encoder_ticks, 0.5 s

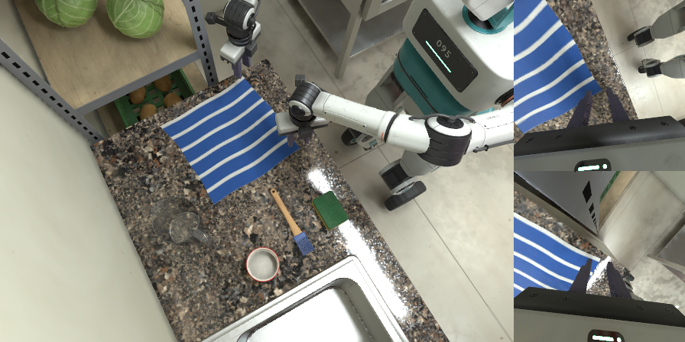R joints 111 47 -117 83 -77 81 -85, 530 -329 56, 2 -4 -100, -89 -46 0, 36. L joints 111 -4 -119 66 -56 73 -47, 500 -44 55, -1 -1 -100, -96 29 0, 36. Torso joints 373. Camera 781 293 1147, -12 -27 -95, -88 48 -3
3311,2586,712,2996,1172,2968,1076,36,3316,1997,690,2797,1412,2878,1511,36,373

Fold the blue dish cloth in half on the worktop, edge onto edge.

3297,2587,710,3002,1161,2950,1080,36,3304,2000,682,2808,1401,2859,1515,36,373
